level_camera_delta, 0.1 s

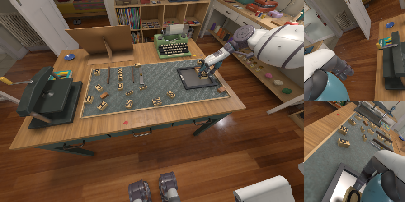R 357 477 523, -2 100 1, -99 -1 -11, 27, tips 21 25 153, 22 90 154, 9 56 79. L -598 168 15, 0 100 0, 67 0 -75, 119, tips 22 14 152, 30 -130 154, 6 -130 154. Base. Camera 563, 0 84 54, 100 0 0

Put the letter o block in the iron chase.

R529508510500494498485t501512498i502488498m500499501 L500500500 B500500500
